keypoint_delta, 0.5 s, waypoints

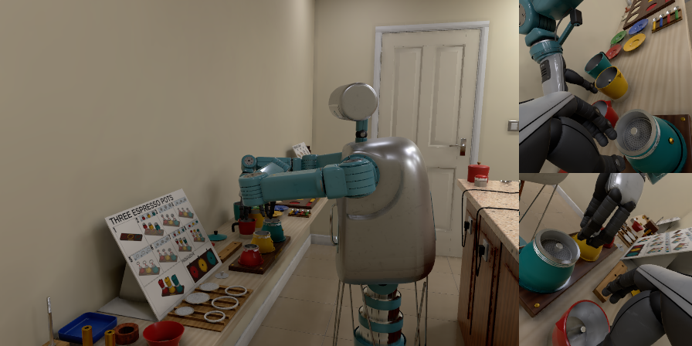R -52 447 1736, 0 100 0, -18 0 -98, 87, tips 15 -5 125, 24 98 126, 6 97 126. L 34 420 1621, 0 100 1, 46 1 -89, 22, tips 16 -28 125, 24 -64 125, 7 -67 126. Base. Camera 551, 0 16 99, 100 0 0

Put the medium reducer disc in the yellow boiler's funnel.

R500500500t500500500m500500500 L415518333501499496497500504t499500500i500499500m500500500 B500500500
